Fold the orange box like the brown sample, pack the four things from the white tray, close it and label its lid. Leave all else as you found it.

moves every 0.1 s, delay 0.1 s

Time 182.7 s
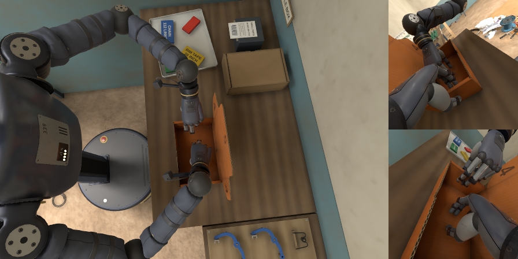C576 R502721277500600500505500600032t515526623i523572624m507574624r490540566l478539559e455694196 L495709307502599490488511599026t515475624i523435625m505434625r490459561l478461555e437669390

R503474491500500501500t501487501m500504501 L501475498l500500502
R502464492t499504500i500496500m500498500 L499472498
R502464493t498510499i500492499m500496499 L499475499r500499501
R503468494499500501500 L500485500r500499501l500500502
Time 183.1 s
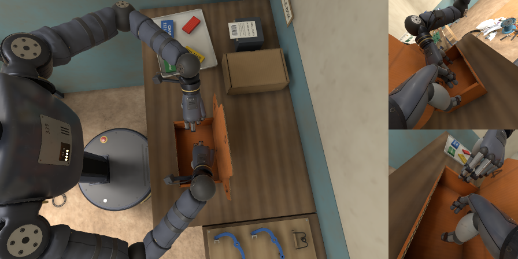C576 R503712274499600500505500600058t517508625i524583626m507580626r490540566l479539559e458691194 L495699307501599490488511599026t515474624i524433625m506433625r490461565l478461557e439666391

R503475495
R501486497t500502500i500498500m500499500
Ri500499500 Ll501500501
hold
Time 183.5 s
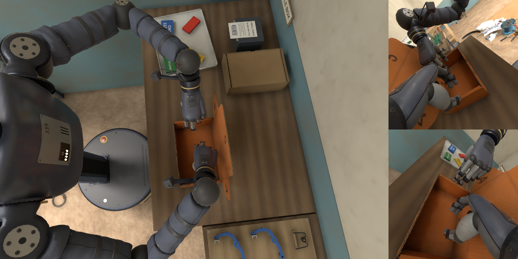C576 R504701272498600499505501600043t515518624i524576625m506576625r490540566l479539559e461686194 L496695307501599490488511599026t515474624i524433625m506433625r490460566l478461559e440664391

hold
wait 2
R500501501 L499500500
L497500499
hold
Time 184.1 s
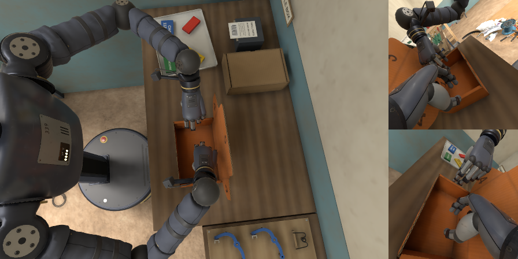C576 R504701272498600499505501600042t515518625i524575625m506575625r490540566l479539559e461686194 L495695307501599490488511599026t515474624i524433625m506433625r490460566l479461560e440664391

R500501500 L499500500
hold
hold
R500496489502506503500t500502500i500498500m500499500 L499500512501495501500t500502500i500498500m500498500
R501491478503512506500t500505500i500495500m500495500 L498500525502489501500t500511500i500489500m500489500e483491518
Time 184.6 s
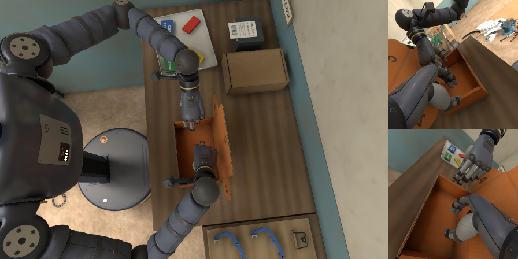C576 R504701272498600499505501600042t515518625i524575625m506575625r490540566l479539559e462686194 L495695307501599490488511599026t515474624i524433625m506433625r490460566l479461560e440664391

R501487472503515508500t500505500 L497499535503484501500t500519500i500481500m500481500
R500486471503516509500t500505500i500495500m500495500 L497499539504482501500t500524500i500477500m500476500
R501487470503517509500t500505500i500495500m500495500 L498500540504481501500
R501488470504517509500t500505500m500495500 L499500537504481501500
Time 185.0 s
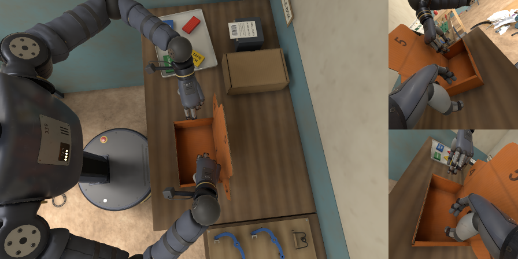C576 R504696261488599505525498597032t515523625i524570625m506571625r490540566l479539559e458686186 L494695320501600494467506594061t515491624i524415626m506415626r490460566l479461560e430660400

R501487470504517508500t500505499m500498500r500500499 L499500533503481501500t500503500
R501487471504517508500t501514496i499493498m500494498r500500497l500501498 L499500530502481501500
R502488472504517508500t500501500i500499500m500499500r499500500l500500501 L500500528502480501500
R503490474505516508500l500500501 L500500525501480501500
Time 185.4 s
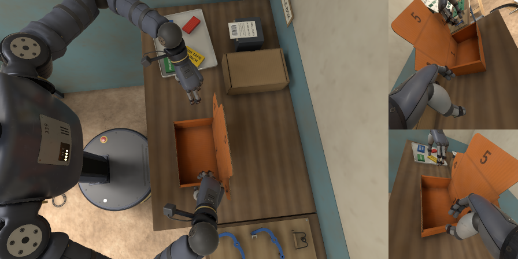C576 R504690249478596515549497587020t515530624i523565625m506566625r490540565l479539559e452684177 L493695335501600498442502581079t515500624i524407625m506406625r490460566l479461560e420656406

R505491475506516508500m500502501 L501501522501481501500
R506493476507516507500 L501502520501481500500
R506494478508516507500 L502502518500481500500
R506494480508516506500t500499500 L501501517500481500500
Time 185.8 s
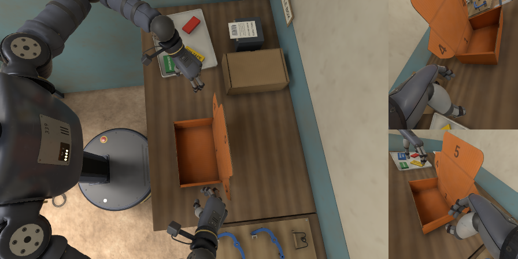C576 R506686239473592530569497572021t515529624i523565625m506565625r490540566l479539560e446684170 L494695345500600500421500561079t515500624i524407625m506406625r490460566l479461560e413653410

R507495481508516506500 L502501517500481500500
R508496481509516506500 L502501518501480500500
R508496481509516506500e485506494 L502501517500480500500
R507496481509516505500 L502501517500481500500
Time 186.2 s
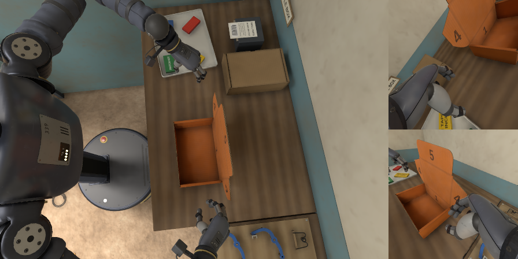C576 R509683231474584548584496553022t515528624i523565625m506565625r490540566l479539560e440684165 L494696353500600500407500536079t515500624i524407625m506406625r490460566l479461560e409652411

R508496482508516505500 L501501517500481500500e497496501
R509496484508516505500 L501501517500481500500
R511497488509516505500 L502501517500481500500
R515497494510516504500 L502502517500480500500
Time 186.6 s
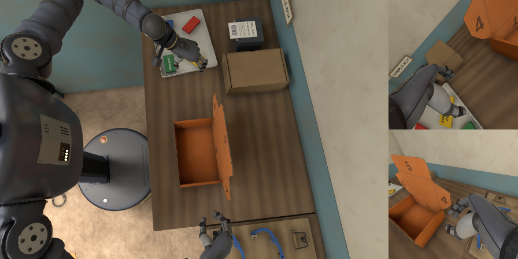C576 R513681224481575563595498531022t515528624i523565625m506565625r490540566l479539560e434686163 L495696360500600500400500508079t515500624i524407625m506406625r490460566l479461560e407651412

R521498501510516503500 L502502517501480500500
R525499507510516502500 L502502517501481500500
R525500511510515501500 L502501517500481500500
R522500511509513501500 L502501518500481500500
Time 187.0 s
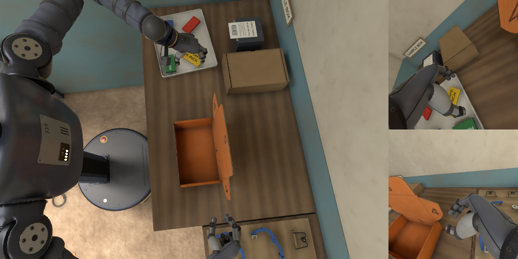C576 R522680224494564577600500508022t515528624i523565625m506565625r490540566l479539560e433690166 L496697367500600500402500479079t515500624i524407625m506406625r490460566l479461560e407652412

R514500507505508500500 L501501517500481500500
L501501517500480500500
R500500500500501500500 L502501517500480500500
R499500500 L502501517500481501500
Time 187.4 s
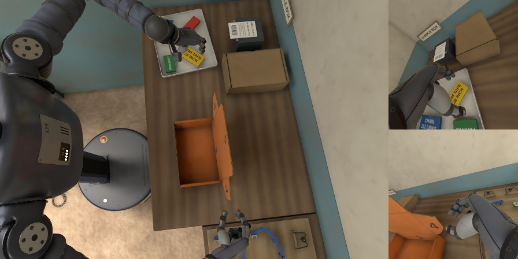C576 R529680228504557582600500496022t515528624i523565625m506565625r490540566l479539560e435693170 L497697375500600500412500452079t515500624i524407625m506406625r490460566l479461560e409653411

L502501517501481501500
L502501517501481500500e509501497
L502501516500482500500e509500497
L501501515500483500500
